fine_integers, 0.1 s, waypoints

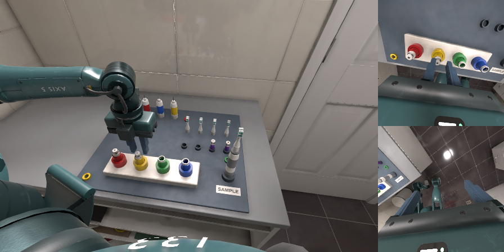R 394 -271 341, 0 0 -100, 0 -100 0, 110. L 317 317 110, 0 0 -100, 33 -94 0, 25. Base. Head 29 42. Camera 102 40 486, 65 36 -67, 48 -88 0
39433,-27106,34127,31413,0,6,11000,31681,31702,11013,30960,5246,49,2534,0,0,0,5001,7359

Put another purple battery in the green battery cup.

39478,-27128,34099,31416,0,0,11000,33185,30427,12161,30882,5494,75,2834,-15,14,2,4825,7352
